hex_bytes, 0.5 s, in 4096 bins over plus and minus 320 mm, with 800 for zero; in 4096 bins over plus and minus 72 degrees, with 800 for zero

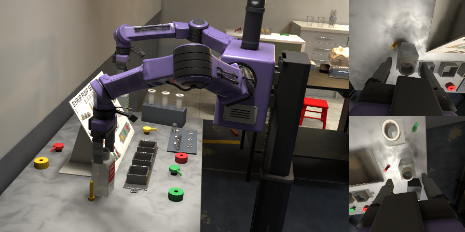R -201 515 1812, 0 100 0, 7 0 100, 78. L -175 566 1140, 0 100 0, 23 0 97, 78. Base. Camera 705, 3 35 94, 100 -8 0

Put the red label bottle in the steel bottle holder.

8008008008008008002B980280184D8008008002B9800800800
